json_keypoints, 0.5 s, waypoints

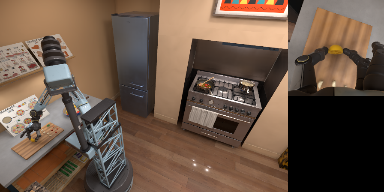R 595 339 67, -7 50 -86, 96 27 8, 44, tips 0 -36 176, 30 111 167, 0 32 178, -30 111 168. Base. Camera -881 619 1288, 41 -71 -57, -87 -50 0
{"arm": {"points": [603.4, 278.7, 170.4, 564.2, 330.8, 64.6, 626.0, 347.8, 69.7], "thumb": [0.0, -36.0, 175.9], "index": [30.3, 111.4, 166.8], "middle": [0.0, 31.6, 178.0], "ring": [-30.3, 110.7, 168.3]}, "base": [0.0, 0.0, 0.000]}

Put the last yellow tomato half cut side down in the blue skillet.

{"arm": {"points": [661.8, 234.5, 131.9, 598.4, 306.2, 55.4, 641.0, 331.1, 59.4], "thumb": [0.0, -33.0, 175.4], "index": [30.3, 111.1, 167.1], "middle": [0.0, 26.5, 177.0], "ring": [-30.3, 116.4, 163.6]}}
